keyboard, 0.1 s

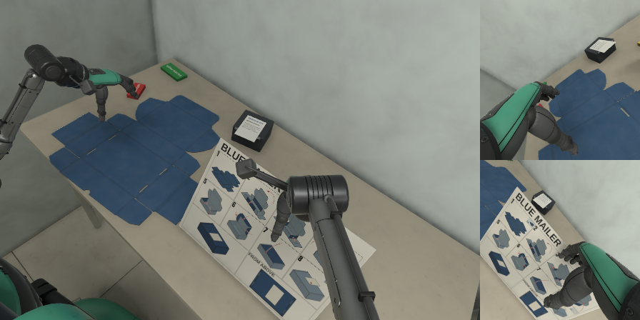R 151 501 280, -7 99 -11, 38 12 92, 84, tips 15 -3 124, 21 95 126, 4 97 125, -12 97 122, -28 97 106. L -274 559 631, 10 99 9, -57 13 -81, 96, tips 15 12 123, 21 -106 124, 4 -106 125, -13 -107 122, -28 -104 102. Base. Camera 775, 10 76 64, 99 -13 0

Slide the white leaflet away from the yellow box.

R> d10 r10 w16 k3 e2 j1 x21 thumb 0 3 0 index 0 -4 0 middle 0 -5 0 ring 0 -5 0 little 0 -3 1
